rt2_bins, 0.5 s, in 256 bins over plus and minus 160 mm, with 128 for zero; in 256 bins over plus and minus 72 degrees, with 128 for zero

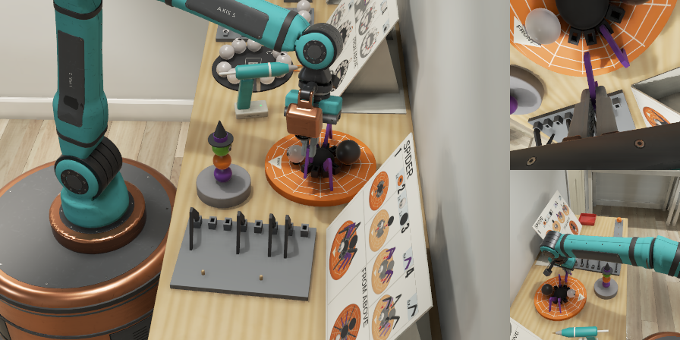R 656 -201 917, -4 -31 -95, 99 -13 0, 5. Camera 798 -1572 2042, -14 75 -65, 99 16 -3

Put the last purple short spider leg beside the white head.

0 129 129 120 129 128 128 255
